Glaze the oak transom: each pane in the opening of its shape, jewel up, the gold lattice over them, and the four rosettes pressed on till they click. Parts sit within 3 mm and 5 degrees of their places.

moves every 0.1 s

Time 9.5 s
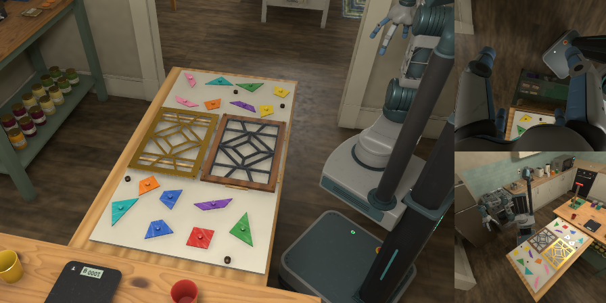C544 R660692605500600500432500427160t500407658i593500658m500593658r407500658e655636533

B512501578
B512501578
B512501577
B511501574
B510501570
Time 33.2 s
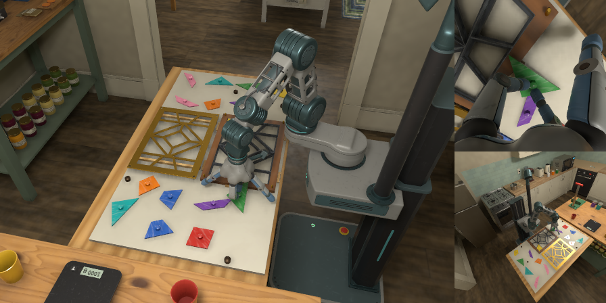C544 R506749459501600501468501405005t500487655i616500645m500511654r384500645e547640498

R499472525499511500500t500499501i493500505m500498500r507500505
R498479540500516500500t500499501i493500505m500500501r507500505
R497490550500518500500t500499503i513500490m500504505r487500489
R497497555500518500500m500502504r485500488
R496499557500518500500t500502502m500501503
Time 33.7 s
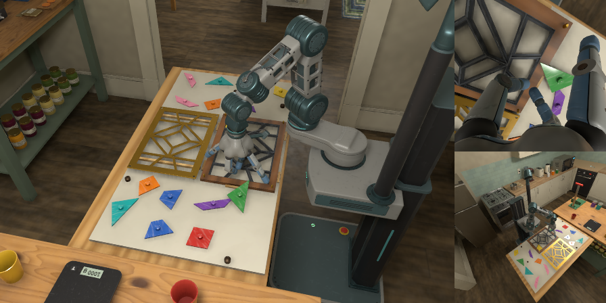C544 R505741480501600500444500417005t500486657i618500643m500510657r382500643e557637513

R496500557501519500500t500504500m500497501
R498501545501515500500t500505500m500495500
R499501523t500505500m500496500
Rt500505500
Rt500503499m500496498
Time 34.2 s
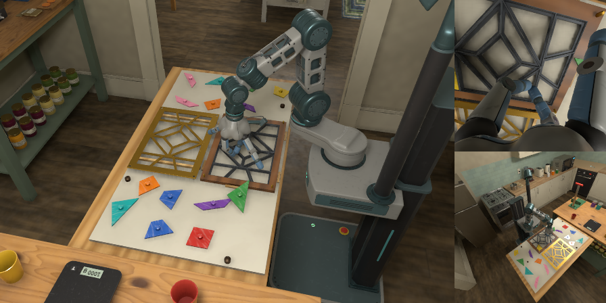C544 R504741498501600500429500430000t500491658i624500639m500507658r376500638e561636520

Rt500504498i498500502m500493497r502500502
Ri496500503m500493497r504500504
Ri496500504r505500504
R500496497t500501499i498500502m500498498r502500502
R501491493t500493500i502500499m500507499r499500499
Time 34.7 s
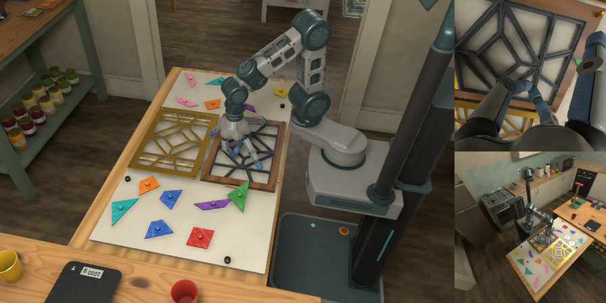C544 R504740498501600500429501430000t500491658i620500642m500507658r380500642e561636519

R502491479t500488499i504500497m500514499r496500496
R504496462t500487500m500515500
R505499450500499500500
R506500445
R506501446t500499500i501500499
